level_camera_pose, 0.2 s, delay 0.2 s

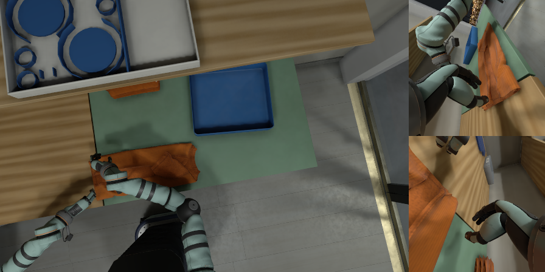R -414 1146 38, -3 88 48, -98 -12 14, 28, tips 13 19 104, 18 60 105, 4 60 105. L -475 1153 -117, -6 89 45, -84 20 -51, 28, tips 13 -19 104, 18 -59 105, 4 -60 105. Base. Camera 1244, 0 99 11, 100 0 0
R396787260497588548402488514028t500500500i500500500m500500500 L381788221494589545416520449028t500500500i500500500m500500500 B500500500

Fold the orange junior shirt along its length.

R384790255494585553400495496028m500500499 L382791218499585553407519468028t500501500i500499500
